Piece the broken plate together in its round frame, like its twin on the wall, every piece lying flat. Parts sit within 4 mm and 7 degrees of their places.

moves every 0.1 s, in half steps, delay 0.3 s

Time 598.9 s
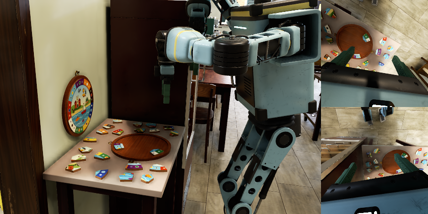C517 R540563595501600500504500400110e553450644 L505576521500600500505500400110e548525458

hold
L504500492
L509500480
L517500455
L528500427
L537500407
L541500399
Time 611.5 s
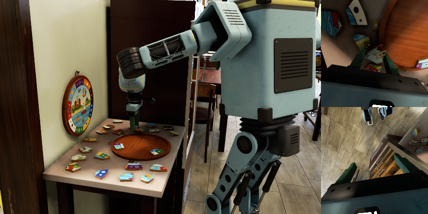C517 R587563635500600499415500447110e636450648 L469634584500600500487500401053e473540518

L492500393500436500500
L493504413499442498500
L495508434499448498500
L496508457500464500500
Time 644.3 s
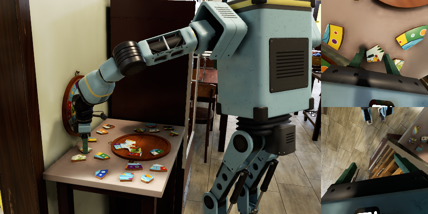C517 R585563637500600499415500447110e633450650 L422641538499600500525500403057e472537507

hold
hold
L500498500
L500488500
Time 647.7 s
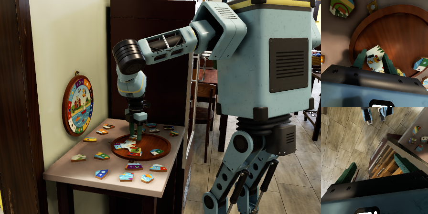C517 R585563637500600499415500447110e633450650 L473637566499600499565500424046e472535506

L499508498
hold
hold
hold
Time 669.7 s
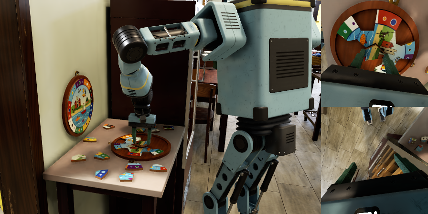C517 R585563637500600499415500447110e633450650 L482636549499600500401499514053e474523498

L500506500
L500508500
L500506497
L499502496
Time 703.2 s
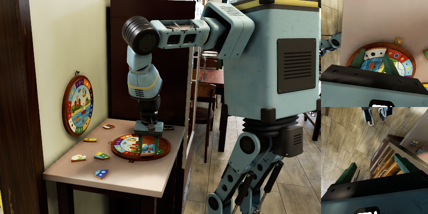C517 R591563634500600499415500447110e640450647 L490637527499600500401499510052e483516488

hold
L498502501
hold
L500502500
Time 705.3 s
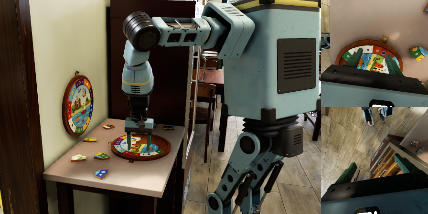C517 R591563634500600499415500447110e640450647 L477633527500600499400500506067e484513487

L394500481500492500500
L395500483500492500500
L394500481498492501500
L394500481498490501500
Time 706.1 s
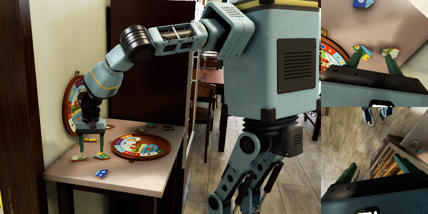C517 R591563634500600499415500447110e640450647 L429633519500600500400500491067e480526495

L485506494
hold
hold
hold
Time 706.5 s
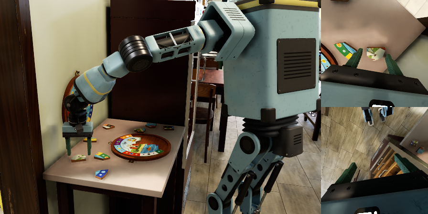C517 R591563634500600499415500447110e640450647 L421636517500600500401500489067e478532501

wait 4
L500512500
L498524501
L498522501
L500514500
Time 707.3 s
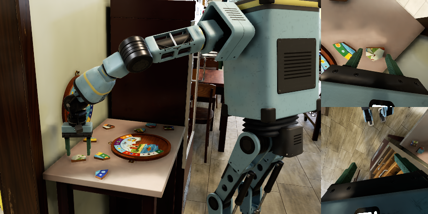C517 R591563634500600499415500447110e640450647 L420636517500600500401500489067e478533502

L502508499
hold
hold
L498500501500500500486
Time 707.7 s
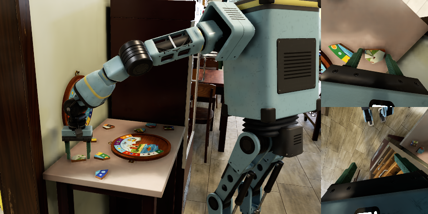C517 R591563634500600499415500447110e640450647 L420640517500600500401500489067e478536504

hold
hold
hold
L500498500
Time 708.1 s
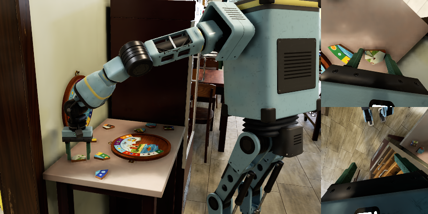C517 R591563634500600499415500447110e640450647 L420640517500600500401500489056e478536504

L500488500
L503478500
L514470507
L527470517
L549480532500502500500
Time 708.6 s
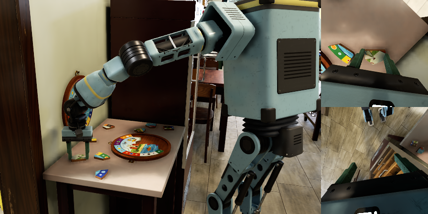C517 R591563634500600499415500447110e640450647 L420639517500600500401500489055e478534503

L573494548500504500500
L588500557500504500500
L592500559500504500500
L594500560502504499500
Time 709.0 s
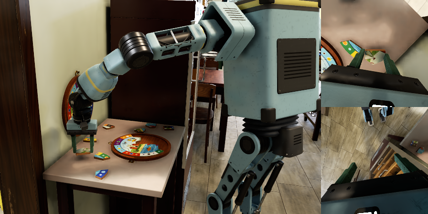C517 R591563634500600499415500447110e640450647 L429634522499600499401499490055e479525496

L595500562
L595500559500502500500
L595500559499504498500
L595500562500504497500
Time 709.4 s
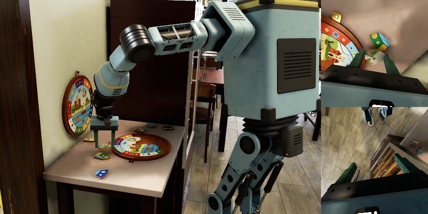C517 R591563634500600499415500447110e640450647 L449634535499600500400499493055e480522494

L590500558500504500500
L576504549500504500500
L559508537
L536508522
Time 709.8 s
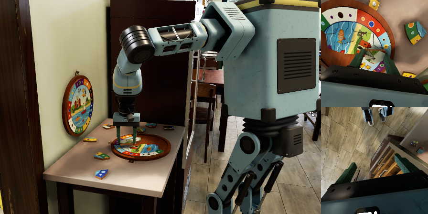C517 R591563634500600499415500447110e640450647 L470634549499600499400499496055e480525496

L517506512
L509504505
hold
L500500500500502500500
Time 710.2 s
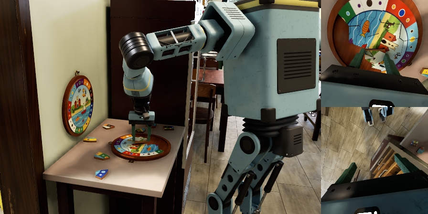C517 R591563634500600499415500447110e640450647 L481635555499600499400499497055e479529499

hold
hold
hold
hold
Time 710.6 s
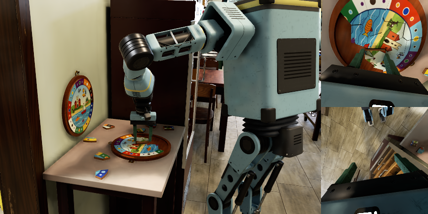C517 R591563634500600499415500447110e640450647 L482636556499600499400499498055e479530499

L500502500
L500506500
L500510500
L500510500
L499508498
L495504497
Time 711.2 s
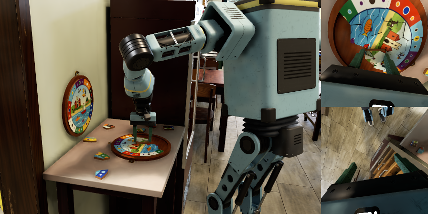C517 R591563634500600499415500447110e640450647 L482636556499600500400499498055e479530499

L493502495
hold
hold
hold
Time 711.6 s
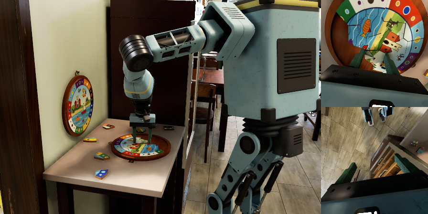C517 R591563634500600499415500447110e640450647 L481638555499600499400499498055e479531499

L500500500500500500505
hold
hold
hold
L500494500
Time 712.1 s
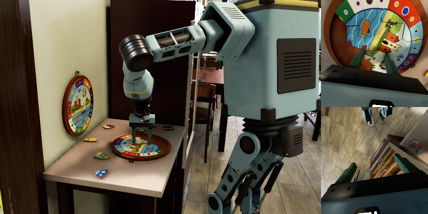C517 R591563634500600499415500447110e640450647 L481638555499600499400499498060e479531499

L500482500
L495476497500502500515
L483478486500506500500
L465486470500510500500
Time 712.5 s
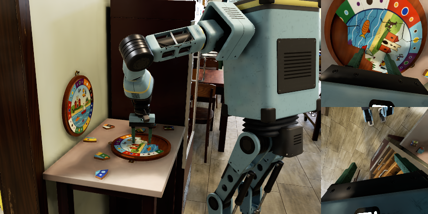C517 R591563634500600499415500447110e640450647 L481636555499600500400499498060e479530499

L439494452500516500500
L424500436500522500500
L416500429500522500500
L413500426500522500500
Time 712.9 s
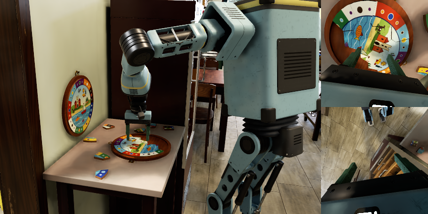C517 R591563634500600499415500447110e640450647 L475633551499600499400499504075e480526496

L412500428500524500500
L420506434500522500500
L436514447500520500500
L457516463500516500500
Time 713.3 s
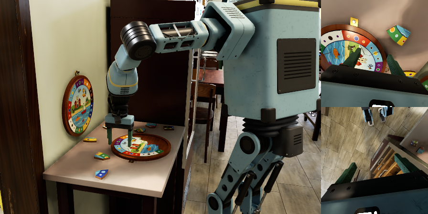C517 R591563634500600499415500447110e640450647 L456633535500600500402500521075e481520492

L478512479498510501500
L490506490
hold
hold
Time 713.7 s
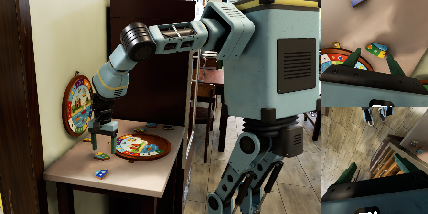C517 R591563634500600499415500447110e640450647 L443636524500600500406500534075e481522492

hold
hold
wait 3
L500512500
L501522502
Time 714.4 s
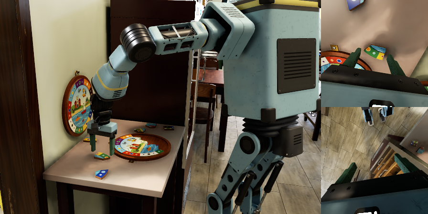C517 R591563634500600499415500447110e640450647 L443636524499600499406500534075e481522493

L501522502
L500514500
L500506500
L500504500502502499486
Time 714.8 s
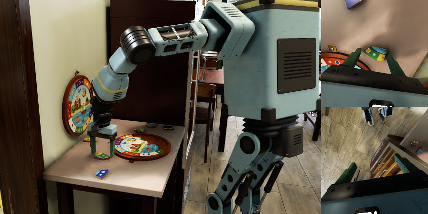C517 R591563634500600499415500447110e640450647 L443639524500600499406500534075e480524494

L500502500
L500500500500500500500
hold
L500498500
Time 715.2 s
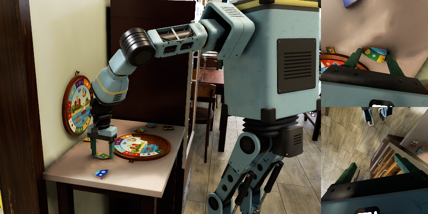C517 R591563634500600499415500447110e640450647 L443640524500600500406500535065e480525494

L500488500
L503478500
L515470506500508500500
L530470511500520500500
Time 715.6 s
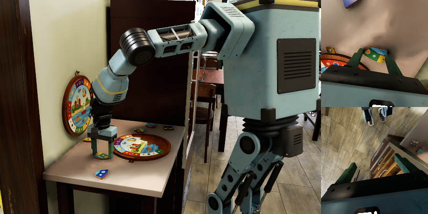C517 R591563634500600499415500447110e640450647 L443639524500600500406500535064e480524494

L562480522500536500500
L591494532500550500500
L606500537500556500500
L611500538500558500500
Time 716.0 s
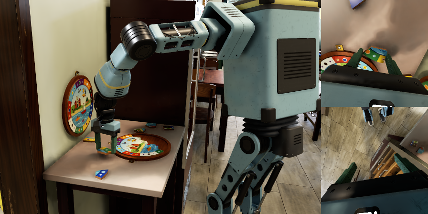C517 R591563634500600499415500447110e640450647 L451634527500600499413500549064e482518491

L616500540500558500500
L614500541500558500500
L613500539499558498500
L610500539499556498500
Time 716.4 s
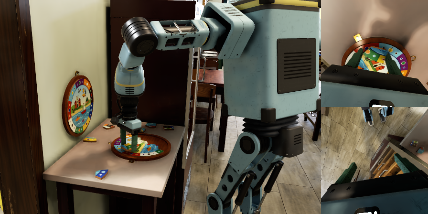C517 R591563634500600499415500447110e640450647 L472634534499600499438500578064e482517490

L593502535502552499500
L570506525502544499500
L544508516500530500500
L525508508500518500500
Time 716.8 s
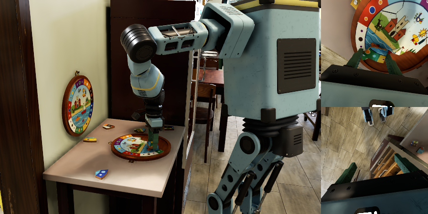C517 R591563634500600499415500447110e640450647 L499634543499600500482500598064e481524493

hold
L503502500
hold
hold
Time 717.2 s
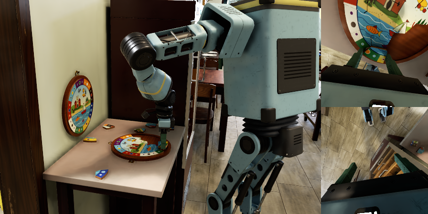C517 R591563634500600499415500447110e640450647 L505635545499600500498500600064e481529494

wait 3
L500502500
L500504500
L500506500
L500506500
L500506500
